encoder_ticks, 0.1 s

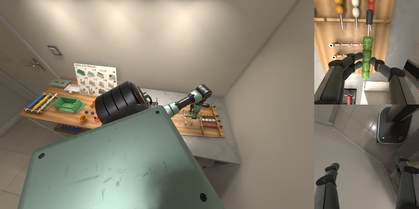R joints -34 6 136 -1 -103 -90, 224 -277 975, -3 -12 -99, -7 99 -11, 126, tips 0 -75 146, 12 74 147, -12 74 147. L joints 16 18 89 20 -107 60, 490 334 989, -4 -5 -100, -50 -86 6, 15, tips 0 16 146, 12 -16 147, -12 -16 146. Torso joints 905. Base. Head 66 52. Camera 83 68 1659, 25 56 -79, 91 -41 0
1657,2120,3594,2033,872,1019,126,0,-75,146,12,74,147,-12,74,147,2233,2248,3055,2281,832,2732,15,0,16,146,12,-16,147,-12,-16,146,905,0,0,2048,2797,2645

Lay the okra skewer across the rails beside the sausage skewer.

1657,2119,3594,2031,872,1018,126,0,-75,146,12,74,147,-12,74,147,2180,2359,3077,2423,846,2740,1,0,5,141,12,-7,144,-12,-8,144,905,0,0,2048,2795,2645
